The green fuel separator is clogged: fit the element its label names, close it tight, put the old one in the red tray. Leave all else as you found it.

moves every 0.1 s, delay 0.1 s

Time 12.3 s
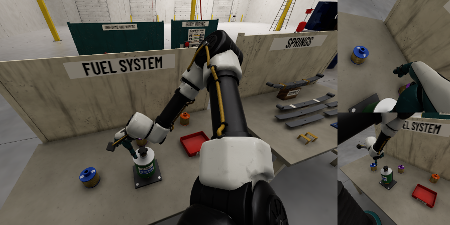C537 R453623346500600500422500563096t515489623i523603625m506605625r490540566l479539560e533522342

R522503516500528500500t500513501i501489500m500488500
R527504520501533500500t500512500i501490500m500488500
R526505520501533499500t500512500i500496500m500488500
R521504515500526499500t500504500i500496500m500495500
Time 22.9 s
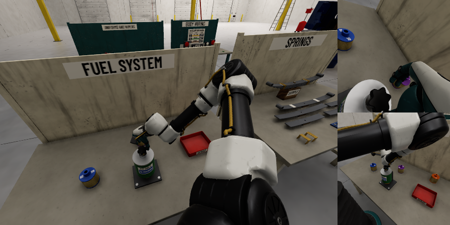C537 R464636365500600500423500564054t508509624i524578626m506578625r490540566l479539559e545537344

R477498502t503511500
R478498494t507510500
R483498485t509507501
R490499480t510502501
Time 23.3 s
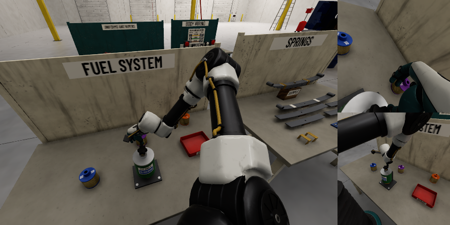C537 R457636365500600500423500564039t509524623i524578626m506578625r490540566l479539559e533531345

R499499476t510497501
R506499476t508493501
R513499480t505490501
R517500487t501488501
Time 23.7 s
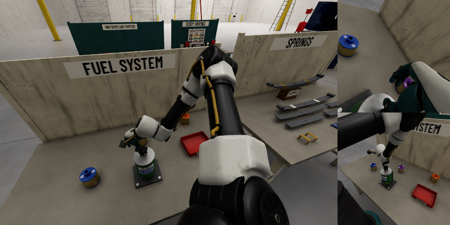C537 R458635358500600500423500564038t521525623i524578626m506578625r490540566l479539559e535531345

R519500496t497488501
R519500504t494490501
R517499511t493493501
R513499515t492497500
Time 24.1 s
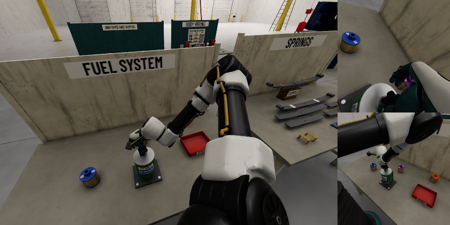C537 R463636358500600500423500564051t523512625i524578626m506578625r490540566l479539559e544536345

R506499518t491502500
R498499518t490506500
R490499517t492510500
R483499513t496512499
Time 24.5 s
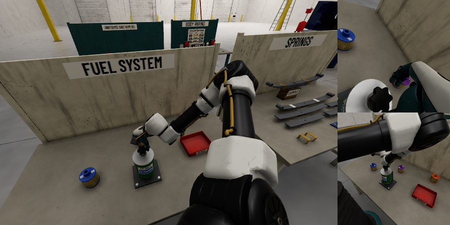C537 R464636365500600500423500564056t510507624i524578626m506578625r490540566l479539559e547538344

R479498506t501513499
R477498498t505512500
R480498489t508509500
R486499482t510504501
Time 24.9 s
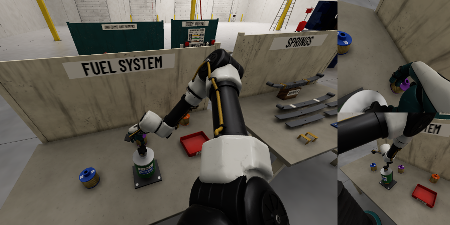C537 R457635366500600500423500564040t507523623i524578626m506578625r490540566l479539559e534531345

R495499478t510499501
R503499477t509495501
R510499478t506492501
R515499483t503489501
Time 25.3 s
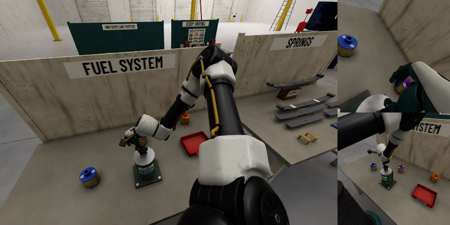C537 R457635359500600500423500564036t520527623i524578626m506578625r490540566l479539559e534531345

R518500491t499487501
R519500499t495487501
R516500504t493490501
R512500506t492494501
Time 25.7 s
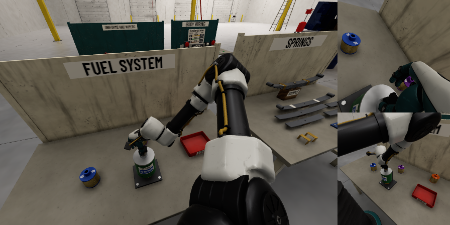C537 R463635357500600500423500564051t523512624i524578626m506578625r490540566l479539559e546537345

Rt491499500
Rt491503500
Rt493505500
Rt496507500
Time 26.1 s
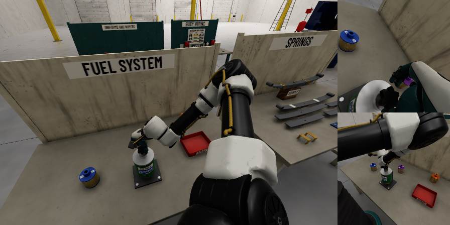C537 R464635358500600500423500564054t512508625i524578626m506578625r490540566l479539559e548539344

Rt499508500
Rt501509499
Rt502510499
Rt503511499
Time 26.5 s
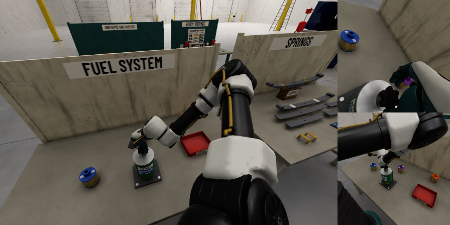C537 R464635358500600500423500564052t511511624i524578626m506578625r490540566l479539559e548539344

Rt503512499
Rt504512499
R499499500t503503500i500490500m500490500
R500499499t503507500i500497499m500497499
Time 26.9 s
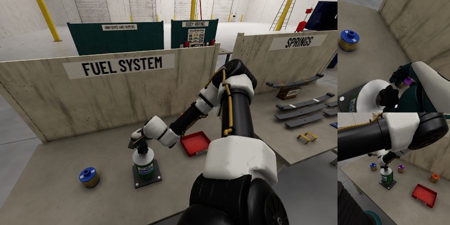C537 R465635358500600500423500564048t513512624i524575626m506575626r490540566l479539559e548539344

R502500498500501500500t503517498i499494498m500494498r500501498l500501498
R503500496t503529495i499492498m500493497r500500497l501500497
R503500495t504532493i499489498m500490497r500500497l501501497
R502500496i499489498r500500497l501501498
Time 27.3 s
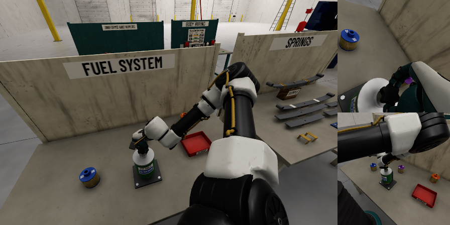C537 R466635357500600500424500565038t514519624i524572625m506572624r490540563l479539557e552542343

R501500497t504530492i498482496m499485496r500500497l500500498
Rm499484495r500500497l500500498
R500500497500498500500r500500497l500500498
R500500497500493500500r500501497l500501498
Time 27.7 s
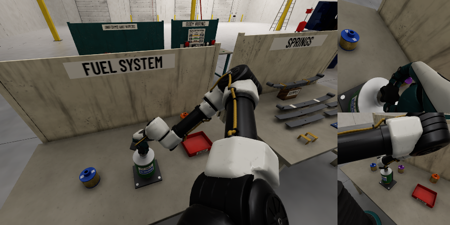C537 R467635357500600501423499564038t514519624i523572625m506571625r490540560l479540554e554543342

R501500497500486499500
R501500497499477499500
R501500498499474499500r500501498l500501498
R500499497500477500500
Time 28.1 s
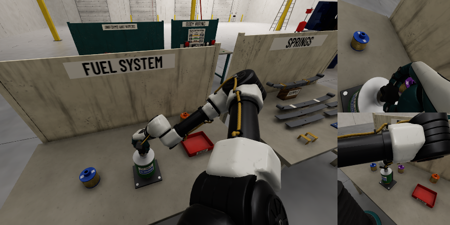C537 R467635357500600500412500547038t514519624i523572625m506571625r490541558l479541552e557546341

R501498498500483500500
R501495498t503530491r499501499
R501494498
hold
